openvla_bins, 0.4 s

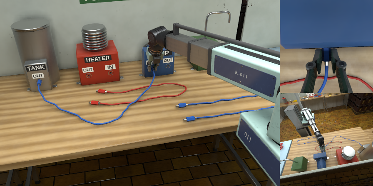R 63 -128 1372, -7 54 84, 98 -14 17, 18. Base. Camera 684, -2 -85 -53

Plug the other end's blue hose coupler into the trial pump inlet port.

128 128 128 128 128 128 94 128 128 128
